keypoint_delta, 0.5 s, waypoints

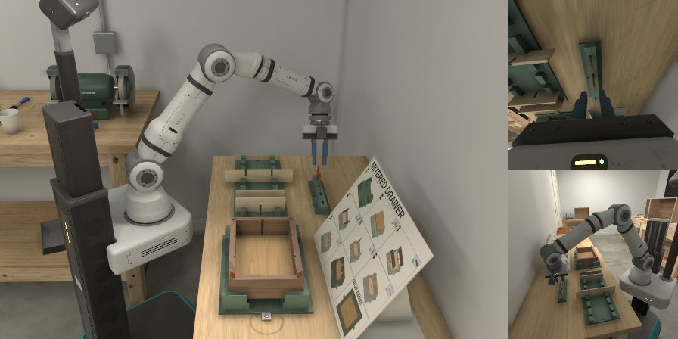R 223 761 1436, 0 91 -41, 100 0 1, 22. Camera 1717, 0 48 88, 100 -1 0

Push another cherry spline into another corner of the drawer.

R501502504500500500500500500
